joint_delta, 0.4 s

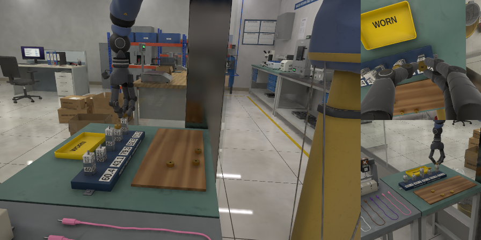R joints -32 98 -115 83 57 10 -51, -258 -956 123, 0 0 -100, -87 49 0, 12, tips 0 -17 176, 15 17 177, -15 18 178. Torso joints 906. Base. Camera 629 -837 373, -94 12 -31, 12 99 3

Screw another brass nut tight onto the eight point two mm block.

R577508439503485511945488t500513495i500492497m500489496 T496 B500500500
